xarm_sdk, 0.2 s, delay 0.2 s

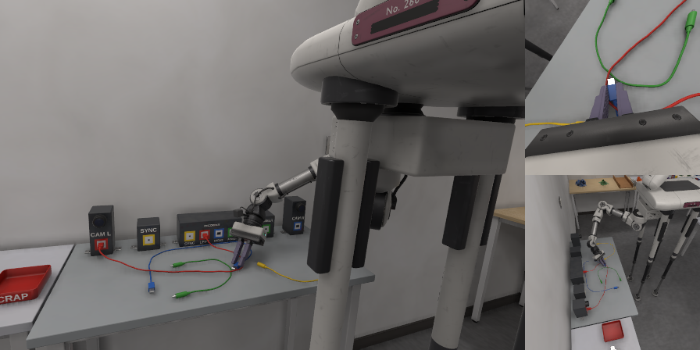R 587 156 21, -41 48 -78, 76 65 -1, 15. Base. Camera -228 430 468, 91 -38 -18, -38 -92 6
arm.set_servo_cartesian([587.4, 155.6, 20.5, -179.6, -38.7, 129.9])
arm.set_gripper_position(112)
base.move(0.0, 0.0, 0.0)

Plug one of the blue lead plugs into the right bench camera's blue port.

arm.set_servo_cartesian([588.2, 156.2, 54.8, -179.6, -38.7, 137.1])
arm.set_gripper_position(0)
base.move(0.1, 0.1, 0.0)
